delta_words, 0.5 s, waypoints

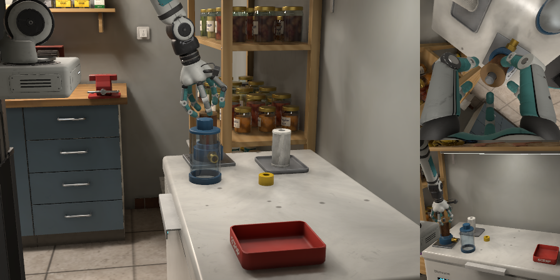R -9 269 1547, 31 94 14, -93 27 23, 75, tips 0 -46 146, 43 -14 146, 27 37 146, -27 37 146, -44 -14 146. Base. Camera 445, 0 23 97, 100 0 0

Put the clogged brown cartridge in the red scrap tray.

R down 44 tipright 1 close 17t500509500i492503500m494492500r506492500l507502500 B500500500
